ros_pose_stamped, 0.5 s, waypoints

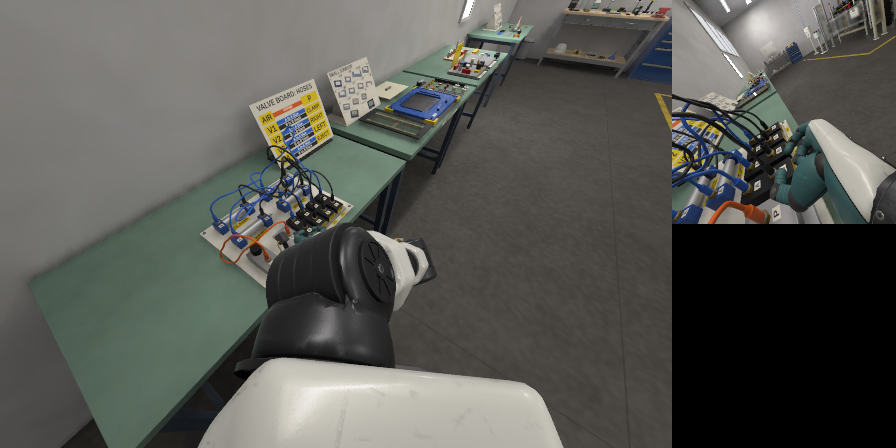R 135 -562 87, 39 -84 -38, -90 -43 0, 12, tips 17 27 106, 17 66 108, 6 43 74, -10 40 66, -21 39 59. Base. Head -85 49. Camera -5 -82 680, 6 -65 -75, -100 -9 0
pose: {position: {x: 0.1346, y: -0.5621, z: 0.0872}, orientation: {x: 0.701, y: -0.444, z: 0.471, w: 0.299}}
gripper: {position: 0.0122}
thumb: {thumb_x: 0.0174, thumb_y: 0.0275, thumb_z: 0.1062}
index: {index_x: 0.0175, index_y: 0.0662, index_z: 0.1077}
middle: {middle_x: 0.0064, middle_y: 0.0431, middle_z: 0.0743}
ring: {ring_x: -0.0097, ring_y: 0.0402, ring_z: 0.0657}
little: {little_x: -0.0211, little_y: 0.0387, little_z: 0.0593}
base: {forward: 0.0000, left: 0.0000, turn_left: 0.000}
head: {pan: -1.482, tilt: 0.853}

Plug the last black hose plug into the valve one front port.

pose: {position: {x: 0.1122, y: -0.5604, z: 0.0963}, orientation: {x: 0.667, y: -0.431, z: 0.514, w: 0.324}}
gripper: {position: 0.0365}
thumb: {thumb_x: 0.0144, thumb_y: 0.0100, thumb_z: 0.1142}
index: {index_x: 0.0155, index_y: 0.0839, index_z: 0.1157}
middle: {middle_x: 0.0064, middle_y: 0.0435, middle_z: 0.0743}
ring: {ring_x: -0.0098, ring_y: 0.0401, ring_z: 0.0658}
little: {little_x: -0.0208, little_y: 0.0388, little_z: 0.0594}
base: {forward: -0.0003, left: 0.0002, turn_left: 0.000}
